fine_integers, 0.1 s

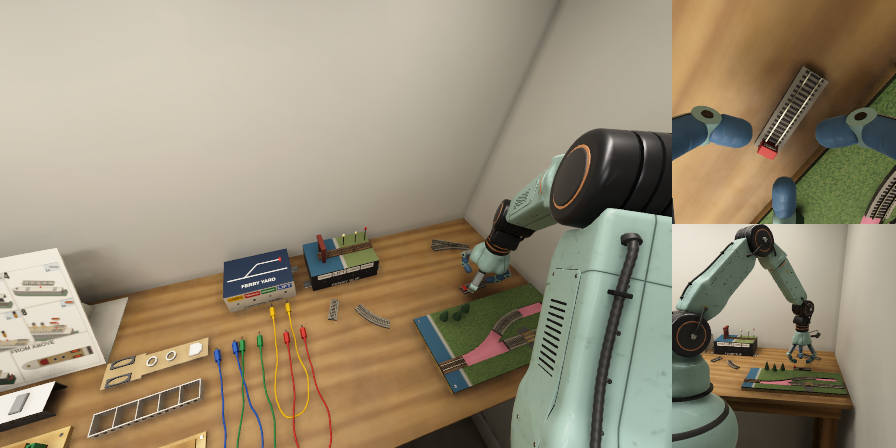R 410 -299 43, 3 -2 -100, -99 -16 -2, 48, tips 0 -32 133, 28 16 132, -28 16 132. Base. Camera 54 194 682, 72 -14 -68, -20 -98 0
41000,-29915,4334,-23902,20354,-517,4799,0,-3184,13252,2755,1591,13232,-2787,1638,13221,0,0,0

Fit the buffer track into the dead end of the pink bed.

40995,-29792,3734,-23930,20295,-78,4804,0,-3231,13305,2766,1591,13224,-2813,1603,13231,-11,-9,-1
